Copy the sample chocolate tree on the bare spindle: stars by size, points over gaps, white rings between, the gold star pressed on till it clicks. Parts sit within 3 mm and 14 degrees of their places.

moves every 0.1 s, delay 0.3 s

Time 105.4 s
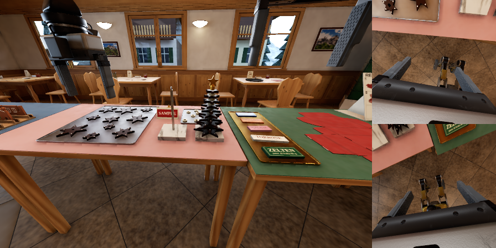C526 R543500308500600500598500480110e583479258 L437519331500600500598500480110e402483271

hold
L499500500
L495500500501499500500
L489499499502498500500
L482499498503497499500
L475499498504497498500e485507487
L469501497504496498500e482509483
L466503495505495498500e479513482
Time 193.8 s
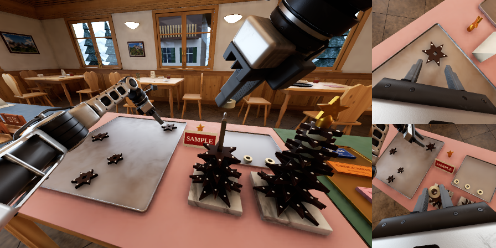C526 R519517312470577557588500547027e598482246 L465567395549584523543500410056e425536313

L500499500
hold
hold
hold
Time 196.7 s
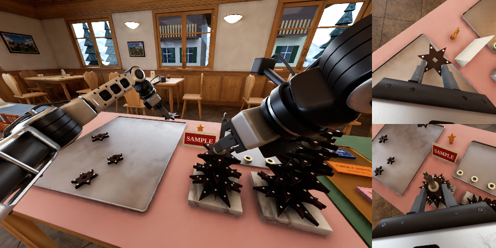C526 R522539307469577556588500548038e604487246 L477556386549584523541500409039e422533312

R533479466500491500500 L511476476
R537483468500491499500 L512476476
R540485470499491499500 L513477475500502499500
R544488474499491500500 L513477474e498489498
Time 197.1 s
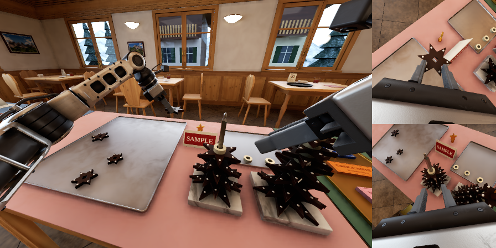C526 R536527290461576551580500560035e621502226 L483543375550584521539500408039e419529310

R547493479499491500500 L513479474500501500500e499488498
R549499488499491499500 L513479474500501500500e501489499
R549505498500491499500 L513480474500502500500e502488499
R547513510500491500500 L513482473
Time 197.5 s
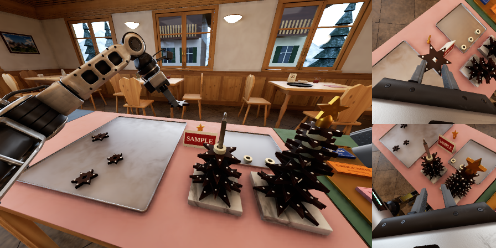C526 R552521279455576547572500569035e627516216 L488534365551584521537500407039e418526309

R542519521499491500500 L514482472500502500500
R534524530499491499500 L514483472
R527527536500492499500 L515484471499501500500
R521529539500492499500 L515486470499501500500
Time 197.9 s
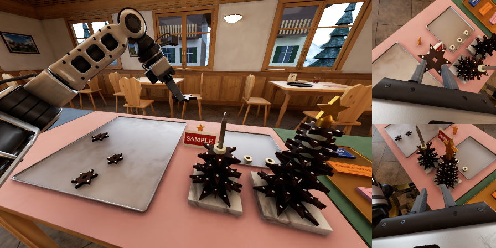C526 R575524279448576539560500580035e628530209 L495525352551584520536501407039e418520309

R516530541500492499500 L515487470500502500500
R511530543500492499500 L515490469
R507531544500491500500 L516492468
R503531544500491500500 L515495468500502500500
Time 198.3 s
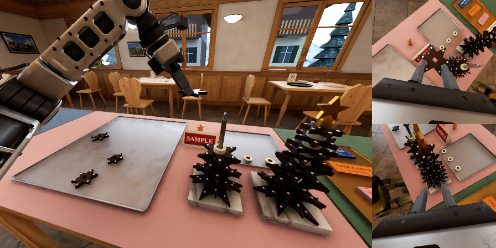C526 R585534292444576532550500586035e629528214 L501518341551584519534500406039e420517308

R500532543500492499500e493489540 L516497468
R497533542501492499500e490491543 L515500469
R495533541501492500500 L514503471499501500500e506493499
R491533536500492500500 L512504476499502499500
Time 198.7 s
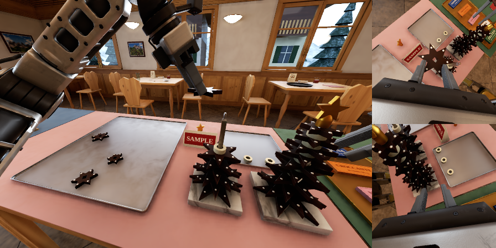C526 R588548313440576523536501593035e627521233 L508515325551584518532501405039e424512309

R488531530500493499500 L510505480
R488524520501496499500 L507505486500501500500
R491516510 L505503491
R496508504500500500500 L502501495
